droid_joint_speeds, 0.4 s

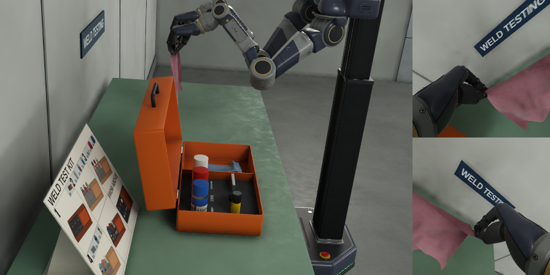R joints -17 48 8 91 -13 -81 3, 645 -117 317, 34 0 -94, 94 0 34, 0, tips 15 35 125, 24 47 125, 6 50 127, -10 43 56, -22 41 51. L joints 24 64 -56 91 19 -79 42, 644 114 318, 34 0 -94, -94 0 -34, 0, tips 15 -40 125, 23 -47 125, 7 -48 126, -10 -43 56, -22 -42 51. Torso joints 637. Base. Camera 555 2125 837, -3 -92 -40, -100 0 7

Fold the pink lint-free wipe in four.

[0.00, 0.00, 0.00, 0.00, 0.00, 0.00, 0.00, 1.00, 0.000, 0.000, 0.000, 0.000, 0.000, 0.000, 0.000, 0.000, 0.000, 0.000, 0.000, 0.000, 0.000, 0.000, 0.000, 0.00, 0.00, 0.00, 0.00, 0.00, 0.00, 0.00, 1.00, 0.000, 0.000, 0.000, 0.000, 0.000, 0.000, 0.000, 0.000, 0.000, 0.000, 0.000, 0.000, 0.000, 0.000, 0.000, 0.000, 0.000, 0.000, 0.000]
